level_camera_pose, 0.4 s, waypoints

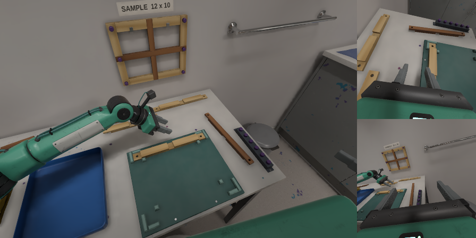R 426 328 221, -49 9 87, 87 4 49, 110. L -50 502 437, 67 70 25, 36 -1 -93, 46. Base. Camera 573, 0 72 69, 100 0 0
R607582305451509587587504549110 L488626359567570525536499407046 B500500500

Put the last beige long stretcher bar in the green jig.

L496626399570566528537500407046
